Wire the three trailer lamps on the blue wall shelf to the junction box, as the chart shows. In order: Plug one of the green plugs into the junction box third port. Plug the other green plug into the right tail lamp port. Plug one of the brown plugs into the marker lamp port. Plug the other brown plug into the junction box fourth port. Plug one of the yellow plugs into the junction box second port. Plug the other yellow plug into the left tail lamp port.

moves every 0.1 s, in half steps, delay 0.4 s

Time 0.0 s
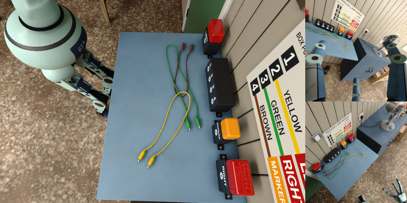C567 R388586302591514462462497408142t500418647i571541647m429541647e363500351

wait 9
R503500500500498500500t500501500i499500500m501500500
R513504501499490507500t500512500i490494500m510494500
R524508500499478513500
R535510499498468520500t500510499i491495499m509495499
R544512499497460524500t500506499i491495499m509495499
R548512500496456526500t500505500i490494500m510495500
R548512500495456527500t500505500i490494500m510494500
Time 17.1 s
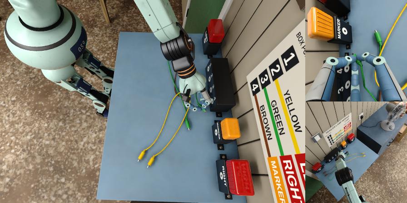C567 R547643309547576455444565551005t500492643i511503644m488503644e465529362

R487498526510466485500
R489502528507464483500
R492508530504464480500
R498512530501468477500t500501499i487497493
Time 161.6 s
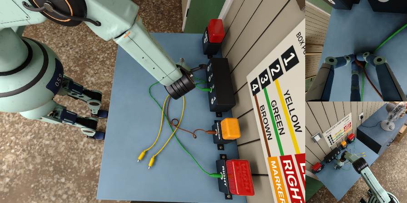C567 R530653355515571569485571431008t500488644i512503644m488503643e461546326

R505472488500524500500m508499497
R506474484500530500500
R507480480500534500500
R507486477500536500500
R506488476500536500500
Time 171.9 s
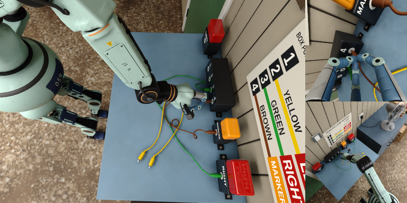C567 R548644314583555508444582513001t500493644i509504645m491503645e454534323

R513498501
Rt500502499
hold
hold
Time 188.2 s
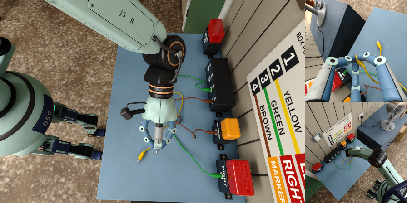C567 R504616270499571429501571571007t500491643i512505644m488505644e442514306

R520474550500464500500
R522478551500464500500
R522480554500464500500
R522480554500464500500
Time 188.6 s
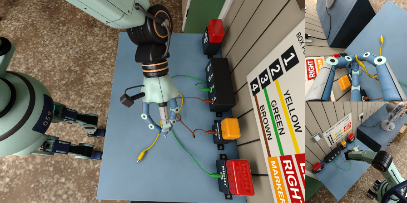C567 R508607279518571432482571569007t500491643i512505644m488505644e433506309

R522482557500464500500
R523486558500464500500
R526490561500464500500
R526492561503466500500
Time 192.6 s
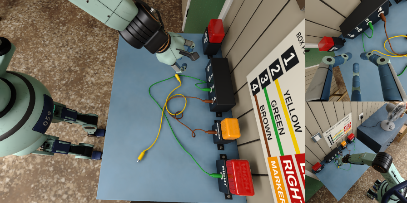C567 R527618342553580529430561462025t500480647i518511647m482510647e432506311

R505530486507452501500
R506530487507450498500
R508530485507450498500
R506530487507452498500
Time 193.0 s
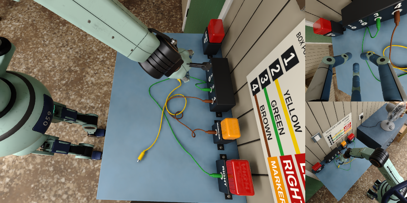C567 R528624339536579549446561442025t500480647i518511647m482510647e441513305

R505530488508452497500
R506532490508452494500
R507534493508454494500
R505534494507456495500
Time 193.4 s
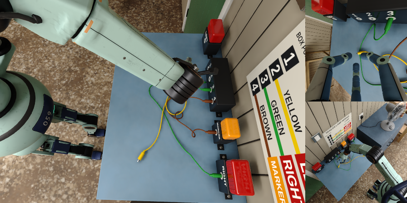C567 R528631336516576563471564429025t500480647i518511647m482510647e450525299

R504532496504460496500
R501530501504470496500
R500528506504480498500
R499520504501488499500
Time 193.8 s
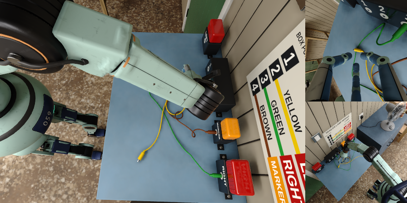C567 R529637334495572569500569428025t500480647i518511647m482510647e459540296

hold
hold
hold
R496510526500498500500t500499500
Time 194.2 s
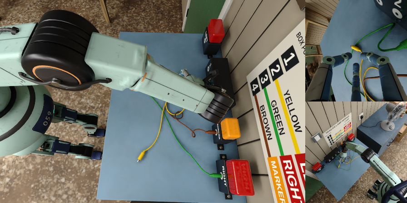C567 R529644334482571568517571431025t500480647i518511647m482510647e464555295

R492522552500496500500
R491528556500496500500
R493528544
R495526527500498500500
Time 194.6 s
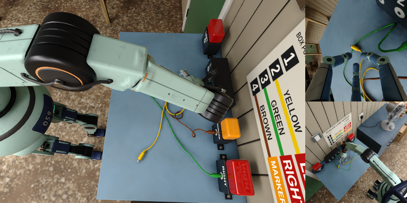C567 R529644335482571568518570431025t500480647i518511647m482510647e464556296

R497522516
R499518507
R499514501m499502500
R499512501i502503502m499504501
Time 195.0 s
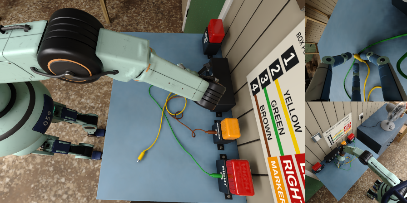C567 R527650346480571568520570432026t500479647i518511647m482510647e465559301

Ri502505502m498506501
R499510501i503506502m498507502
Ri503507502m498508502
Rt500502499i502506502m499506502
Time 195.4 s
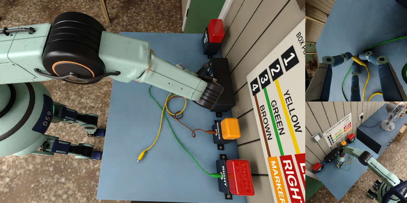C567 R526652346480571568520570432022t500479647i517507645m483506645e465561302

R497510500t500505498i497502500m503503500
R497510497t500507497i494500498m507500498
Rt500508497i491499497m509499497
Ri492499497
hold
Rt500503499i493500498m506500498
hold
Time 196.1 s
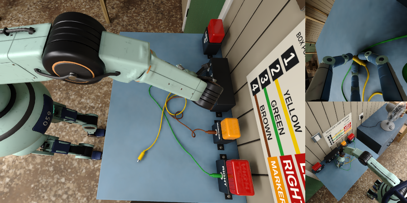C567 R526653346480571568520570432016t500483645i515505644m485505644e465561302

hold
R500506500
hold
R500508500m507501498
Rt500503499
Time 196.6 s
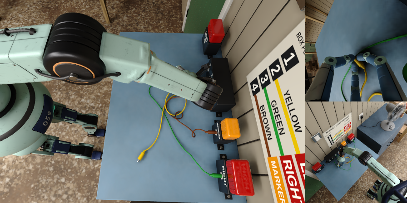C567 R526653346480571568520571432009t500487644i512503643m487503643e466561302

R499508501i494501499
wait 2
R499504501
R499500501
R499494501i494501498
R500488500
R503486500496508502500i493499496m507499497
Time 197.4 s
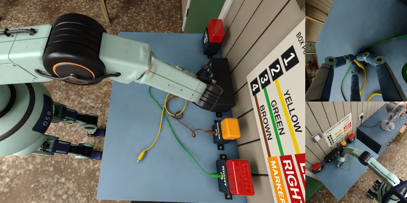C567 R526653346480571568520571432009t500487644i512503643m487503643e466562302

R506488500490518505500
R506490500483530507500t499500500
R504490498481538507500m508499497
R503492497478542507500i493499497
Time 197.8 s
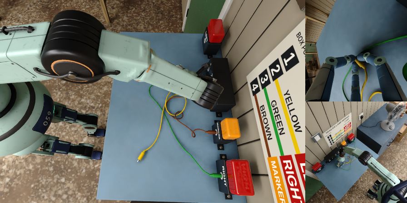C567 R526651346480571567520570432008t500489644i512505644m488504644e465560302

R501494496478544507500
R503494497480546504500
R503496497482546503500
R501498496483548501500
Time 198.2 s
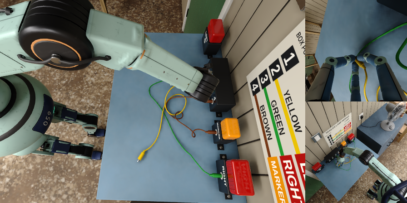C567 R528650346492578562498562421008t500489644i512504643m488504644e463550303

R501498496484548500500i492499497m508499496
R501498496486548498500t500499500
R501500496488548495500
R502500494490548491500t500501499i494499497m506499497
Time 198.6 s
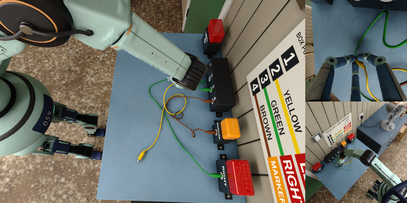C567 R529649345508587549467549419008t500489644i512504644m488505644e458539307

R502500494492550491500
R503500497495550488500m506499498
R503502497498548485500
R501504496499538486500
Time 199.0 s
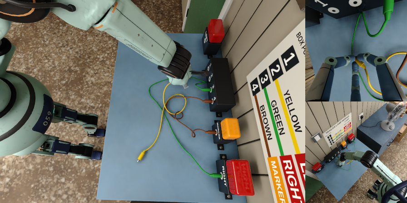C567 R530649343526590535440543432009t500488643i512505644m488504644e454531311

R501504493499530489500
R504502496502526489500
R503504497505528486500
R504506496509536481500
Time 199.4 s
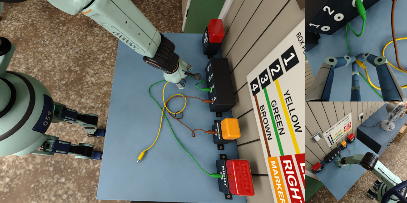C567 R531649341544588519424548456008t500489643i512505644m488505644e450526315

R505506494511540478500
R507508493509536478500
R510508495509528481500
R512510495508522485500
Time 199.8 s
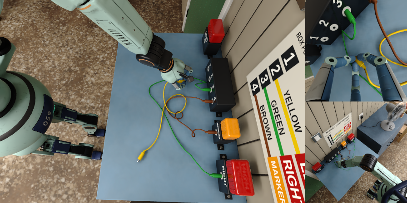C567 R532650340556583510421556474008t500489643i512504644m488505644e450526318

R511508496504512490500
R504504498502506494500
R500500500
hold
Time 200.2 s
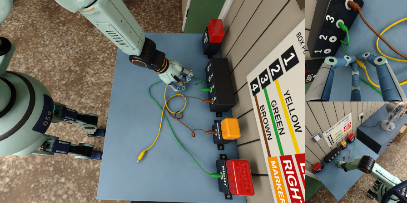C567 R534651338568573500427568498008t500490643i512504644m488505644e451529322

hold
R511504499
R521506497
R518506497
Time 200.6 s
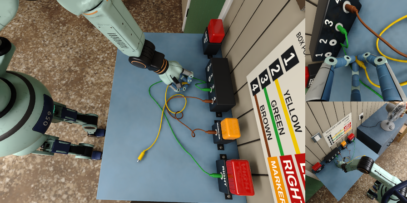C567 R535652338571571498429571502008t500490643i512504644m488505644e452531323

R510504501i494499498
R504500501t500498501i497501499m503501499
R501496501t500493503i502504501m498504501
R500494500t500490503i505506502m495505502
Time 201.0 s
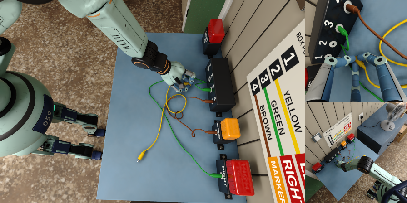C567 R538653338571571498429571502008t500490643i512504644m488505644e452532323

R500492500i506505502m494505502
R500490500
R497486500499500499500t500499501i502501501m498501501
R482486500499500486500
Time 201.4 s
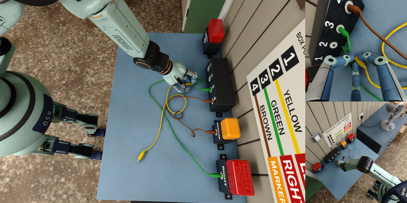C567 R539653338571571498429571502014t500485645i514507645m486507645e453533323

R466488502498500472500
R458494505501500466500
R459500504499500467500
R473502503500498479500
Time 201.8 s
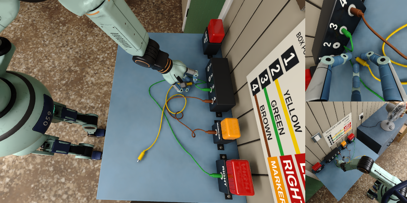C567 R538650338572569498431572502026t500479646i518511646m482511647e452531323

hold
hold
hold
R508506497499502501500t500501500i499500500m501500500
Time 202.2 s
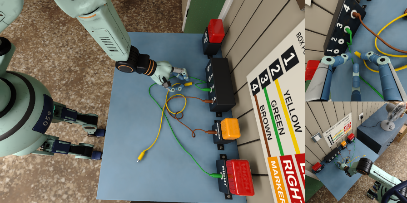C567 R530648338586552498448586501026t500479647i518511647m482510647e452533326

R515512492499502504500i499499500
R515516492500500506500
R514516493
R508514497
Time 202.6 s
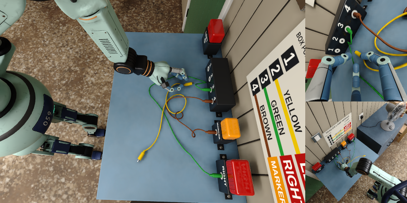C567 R530648338586550498450587501026t500480647i518511647m482510647e452534326

R501512499
R500508500
hold
Ri500503501
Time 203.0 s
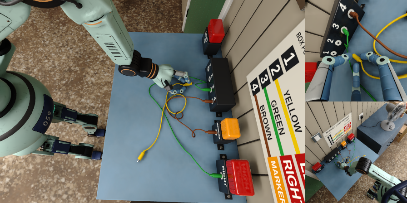C567 R533652336585553498448585501024t500480647i518510647m482510647e454536325

Rm500504501
Ri499504501
R502504504m500505501
R501504508t500501500i498502500m501503500
R501506508t500504498i494499498m505499498
Rt500507497i491497496m507497497
Rt500508497i490496496m508496497
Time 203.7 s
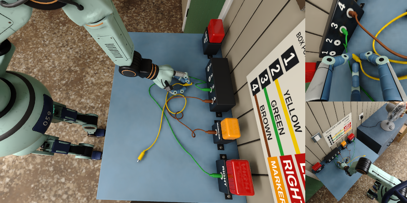C567 R533652337585552498448585501022t500480647i517508646m483508646e454537325

R500506500t500503499i496498498m504499499
Rt500501500i496499499m503499499
R500504500t500499500i498501499m502501499
Rt500501499i496500498m504500498
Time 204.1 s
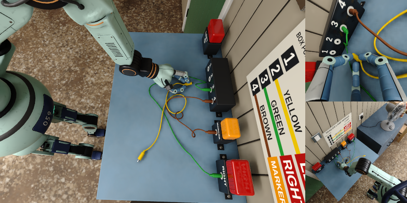C567 R533653338585553498447585501013t500484645i513507645m488506644e454537326

R500506500t500499500i499501499m502502499
Rt500501500i496500499m504501499
R501506501t500502499i495500498m505501498
Rt500502499
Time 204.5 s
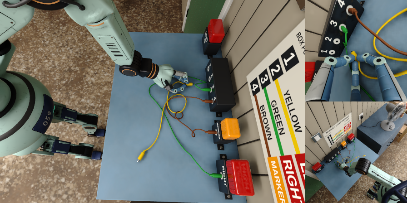C567 R533653338585553498447585501006t500488644i510504644m490503643e454538326

Ri495501498
hold
hold
R501502499500500494500
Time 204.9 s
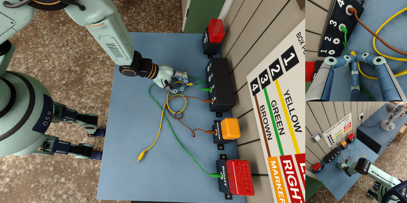C567 R533654338585553498447585501005t500489643i510502643m490502643e454538326

R500500500499500489500
R500496500499500486500
R500492500501500487500
R501486501498500496500
R503480503496500502500
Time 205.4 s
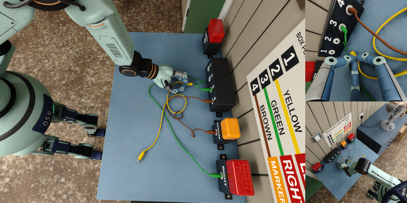C567 R533654338586551498449586501005t500489643i510502643m490502643e455538326

R501486501
hold
hold
R504492501499500501500
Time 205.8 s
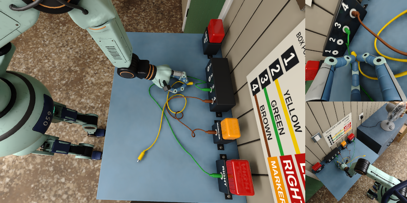C567 R534652338589545498455589501005t500490643i510503643m490503643e455540327

R509486502
R511482502497500503500
R516482503
R520484504497500503500
